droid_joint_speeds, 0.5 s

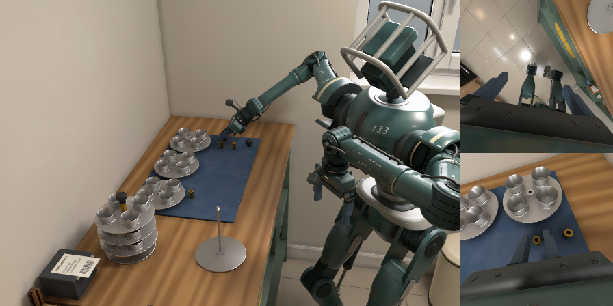R joints 78 120 -109 110 -143 30 68, 271 -670 64, 51 -47 -72, -67 -75 1, 27. L joints 109 42 -88 126 110 -93 84, 329 126 235, 0 0 -100, 0 -100 0, 110. Torso joints 415. Base. Camera 1015 917 1021, -38 -77 -51, -89 46 -4

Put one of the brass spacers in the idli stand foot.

[0.17, -0.07, -0.26, -0.07, -0.24, -0.03, 0.18, 0.75, 0.00, 0.00, 0.00, 0.00, 0.00, 0.00, 0.00, 0.00, 0.000, 0.000, 0.000, 0.000]
